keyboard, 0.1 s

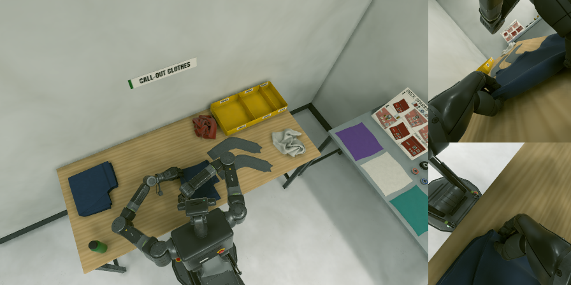R -86 1716 466, 44 87 23, -77 50 -40, 6, tips 15 40 122, 18 61 125, 4 61 124, -13 60 122, -28 60 110. L -166 1718 640, 45 87 23, -77 50 -39, 3, tips 16 -46 120, 21 -65 126, 3 -63 124, -13 -61 122, -28 -60 109. Base. Camera 1736, 3 88 47, 100 -4 0

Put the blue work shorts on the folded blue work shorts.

R> x6 L> x3
